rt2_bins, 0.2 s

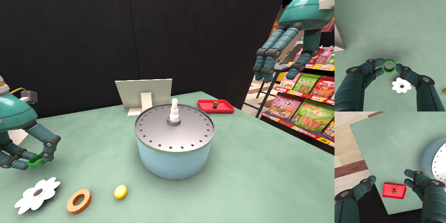R 417 -331 195, 0 0 -100, 0 100 0, 62, tips 0 -40 146, 12 39 147, -12 39 147. L 411 239 37, 1 0 -100, 1 -100 0, 22, tips 0 19 145, 12 -21 147, -12 -20 146. Base. Head -11 30. Camera 196 -17 251, 85 -16 -50, -19 -98 0

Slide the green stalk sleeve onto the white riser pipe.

0 128 128 128 128 128 128 128 128 128 128 128 128 128 128 128 128 129 104 149 128 128 128 239 128 128 128 128 128 128 128 128 128 128 128 128 128 128
